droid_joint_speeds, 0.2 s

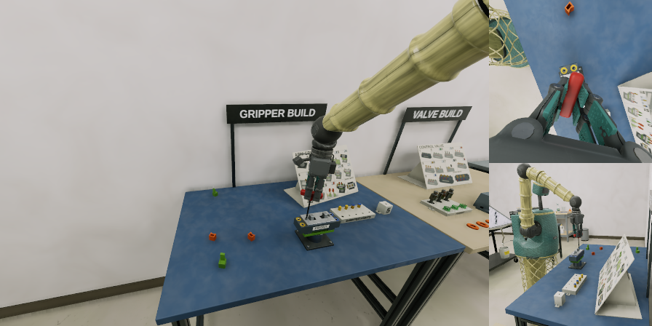R joints 167 11 3 113 -12 -54 119, 634 -262 230, 1 2 -100, 93 -37 0, 19. Torso joints 525. Base. Camera 143 -2 560, 92 -3 -39, -3 -100 0

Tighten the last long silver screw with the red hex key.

[0.02, 0.08, 0.06, -0.03, -0.09, -0.09, -0.25, 1.00, 0.000, 0.000, 0.000, 0.00]
